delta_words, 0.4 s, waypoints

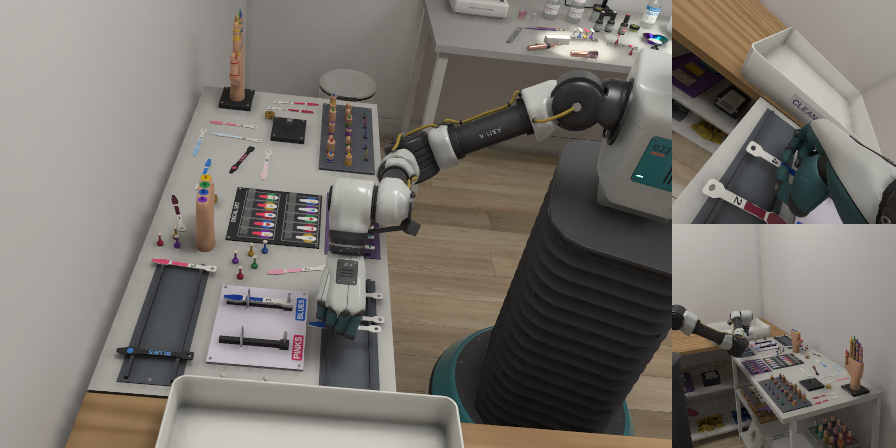R 107 814 730, 0 100 0, -2 0 -100, 0, tips 18 35 107, 19 55 108, 6 44 67, -10 41 60, -21 40 54. Base. Camera 854, 7 63 78, 99 -11 0

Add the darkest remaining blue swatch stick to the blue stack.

R left 111 up 15 away 51 cw 2t500504499i500497498m500500500r500500500l500499500 B500500500
